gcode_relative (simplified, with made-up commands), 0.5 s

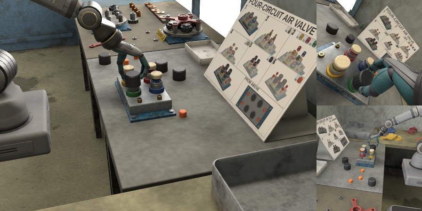R 440 -37 103, -1 0 -100, 99 -13 -1, 39, tips 11 13 104, 20 65 105, 5 65 105. Base. Camera 253 -1029 562, 22 84 -49, 96 -27 -2

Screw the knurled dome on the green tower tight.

G91 G1 X-0.2 Y-0.2 Z-0.2 A-0.2 B-0.2 C-48.3 S24.5
